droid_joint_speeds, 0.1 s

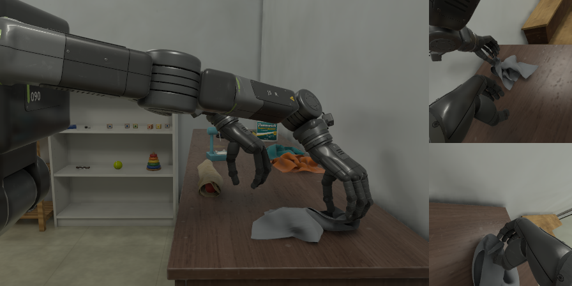R joints 83 -19 -100 14 56 -74 87, 669 -11 848, 0 0 -100, 71 -70 0, 34, tips 15 22 124, 21 71 125, 4 72 125, -12 72 121, -28 74 109. L joints 65 44 -71 112 48 -66 39, 483 111 871, 0 0 -100, -88 48 0, 31, tips 15 -24 124, 21 -70 125, 4 -70 125, -12 -70 122, -28 -72 109. Torso joints 276. Base. Camera 377 -670 1108, 4 98 -18, 100 -4 1

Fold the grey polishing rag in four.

[0.23, 0.50, 0.05, 1.06, -0.03, -0.29, 0.22, 0.60, 0.000, 0.000, 0.000, 0.000, 0.000, 0.000, 0.000, 0.000, 0.000, 0.000, 0.000, 0.000, 0.000, 0.000, 0.000, 0.04, 0.01, -0.02, -0.13, 0.19, 0.15, -0.38, 0.72, -0.003, 0.019, 0.004, 0.000, 0.000, 0.000, 0.000, 0.000, 0.000, 0.000, 0.000, 0.000, 0.000, 0.000, 0.000, 0.000, 0.000, 0.000, 0.00]
